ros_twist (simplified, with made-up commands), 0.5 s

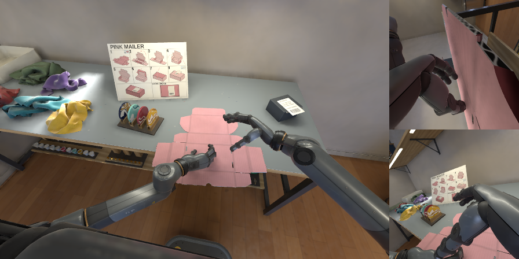R 483 -50 185, -12 89 -45, 94 25 24, 96, tips 17 -13 122, 29 106 123, 6 107 125, -18 107 121. L 488 44 18, 89 -1 -45, -6 99 -13, 49, tips 16 -15 124, 27 -81 125, 6 -80 124, -16 -80 121. Base. Head 10 50. Camera 123 14 609, 63 11 -77, 17 -98 0

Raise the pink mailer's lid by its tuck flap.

right_twist: {linear: {x: 0.186, y: -0.063, z: 0.078}, angular: {x: 0.00, y: 0.00, z: 0.00}}
right_gripper: {position: 0.096}
right_thumb: {thumb_x: 0.000, thumb_y: 0.000, thumb_z: 0.000}
right_index: {index_x: 0.000, index_y: 0.000, index_z: 0.000}
right_middle: {middle_x: 0.000, middle_y: 0.000, middle_z: 0.000}
right_ring: {ring_x: 0.000, ring_y: 0.000, ring_z: 0.000}
left_twist: {linear: {x: 0.006, y: 0.004, z: 0.001}, angular: {x: 0.00, y: 0.46, z: 0.01}}
left_gripper: {position: 0.053}
left_thumb: {thumb_x: 0.001, thumb_y: 0.002, thumb_z: -0.001}
left_index: {index_x: -0.001, index_y: 0.002, index_z: 0.001}
left_middle: {middle_x: 0.000, middle_y: 0.000, middle_z: 0.000}
left_ring: {ring_x: 0.000, ring_y: 0.000, ring_z: 0.000}
cmd_vel: {linear: {x: 0.000, y: 0.000}, angular: {z: 0.000}}
head: {pan: 0.00, tilt: 0.00}
